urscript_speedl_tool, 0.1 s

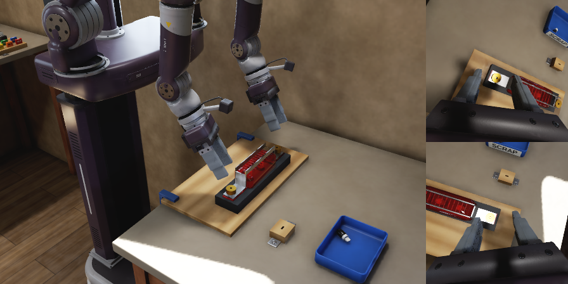R 7 588 842, 47 86 -21, -17 -14 -98, 57. L 161 589 1048, 38 86 -33, -40 -17 -90, 57. Base. Camera 723, -1 53 85, 100 3 0

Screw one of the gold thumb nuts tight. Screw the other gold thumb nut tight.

speedl(in_tool([-0.004, 0.018, -0.052, -0.05, 0.28, 0.06]), a=5) # right
rq_move(92) # right
speedl(in_tool([0.008, -0.015, -0.043, -0.12, 0.27, 0.02]), a=5) # left
rq_move(92) # left
set_base([0.000, 0.000, 0.00])
